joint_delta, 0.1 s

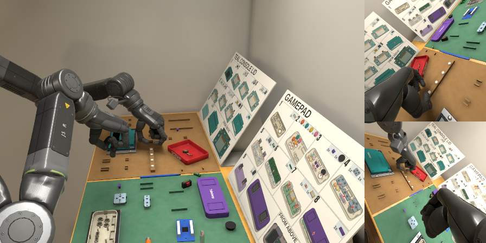R joints 38 40 -39 137 37 -101 48, 376 -148 130, 0 0 -100, 98 22 0, 0, tips 21 44 80, 17 47 124, 6 43 74, -10 40 66, -22 38 60. L joints 45 20 -46 90 39 -71 8, 532 46 26, 0 0 -100, -80 60 0, 7, tips 18 -31 107, 18 -63 108, 6 -43 74, -10 -40 66, -21 -39 60. Torso joints 333. Base. Camera 279 -889 538, 33 85 -41, 93 -36 -1

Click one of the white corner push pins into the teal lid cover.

Rt501501500i500500500m500500500r500500500l500500500 L496500499497498507498501t500500499i500500500m500500500r500500499l500500500 B500500500
